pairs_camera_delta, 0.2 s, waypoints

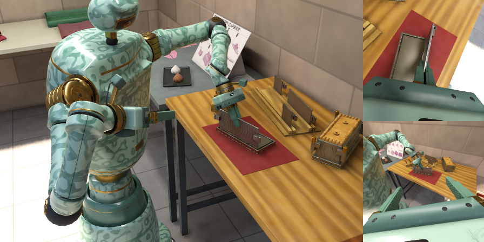R -75 -18 969, 59 -9 80, 81 5 -59, 110. L 207 9 1406, 36 93 3, -79 33 -52, 2. Base. Camera 799, -4 -87 -50

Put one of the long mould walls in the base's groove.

R: position x=+0 y=+0 z=+0 | L: position x=+0 y=+9 z=+5 rotation rx=+0.0 ry=+0.0 rz=+0.0 grip=-2 | base forward=+0 left=+0 turn_left=+0.0
